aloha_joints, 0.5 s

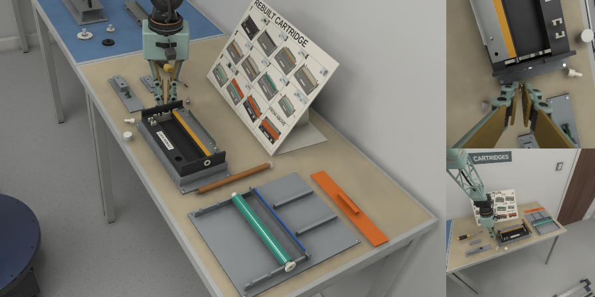R joints 21 33 117 -1 30 93, 652 -241 32, 0 -1 -100, -92 39 0, 8. Torso joints 15. Base. Camera 197 -1220 818, 43 62 -66, 86 -50 8
[0.367, 0.580, 2.040, -0.012, 0.522, 1.618, 0.04, 0.015, 0.000, 0.000, 0.000]

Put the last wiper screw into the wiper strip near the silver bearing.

[0.334, 0.584, 2.043, 0.000, 0.515, 2.337, 0.03, 0.015, 0.000, 0.000, 0.000]
